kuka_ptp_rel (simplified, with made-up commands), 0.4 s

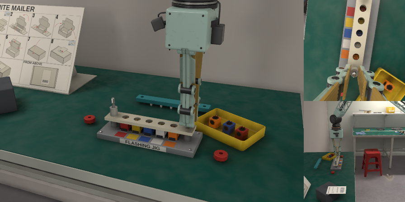R joints 35 51 90 0 39 54, 737 -496 84, 0 0 -100, 100 0 0, 19. Torso joints 157. Camera 109 -652 416, 84 33 -42, 36 -93 -1

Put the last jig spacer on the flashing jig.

PTP_REL {A1 -0.01, A2 0.44, A3 0.03, A4 0.00, A5 -0.46, A6 0.01}
GRIP(17.0)
